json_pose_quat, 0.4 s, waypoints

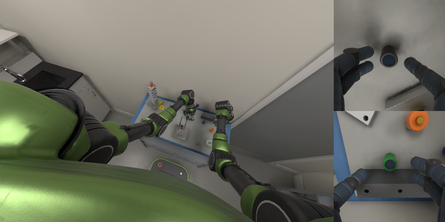R 580 -255 75, 0 0 -100, -9 100 0, 58, tips 0 -39 145, 12 37 146, -12 36 146. L 562 -1 48, 0 0 -100, -65 -76 0, 42, tips 0 29 145, 12 -29 146, -12 -29 147. Base. Camera 97 22 910, 46 17 -87, 34 -94 0
{"right": {"position": [0.580, -0.255, 0.075], "rotation": [0.000, 0.044, -0.999, -0.002], "gripper": 0.058, "thumb": [0.000, -0.039, 0.145], "index": [0.012, 0.037, 0.146], "middle": [-0.012, 0.036, 0.146]}, "left": {"position": [0.562, -0.001, 0.048], "rotation": [0.000, -0.939, 0.345, 0.003], "gripper": 0.042, "thumb": [0.000, 0.029, 0.145], "index": [0.012, -0.029, 0.146], "middle": [-0.012, -0.029, 0.147]}, "base": [0.000, 0.000, 0.000]}

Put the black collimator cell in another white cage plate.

{"right": {"middle": [-0.012, 0.037, 0.147]}, "left": {"position": [0.561, -0.001, 0.034], "rotation": [0.000, -0.939, 0.345, 0.002], "gripper": 0.021, "thumb": [0.000, 0.021, 0.143], "index": [0.012, -0.022, 0.145], "middle": [-0.012, -0.022, 0.145]}}
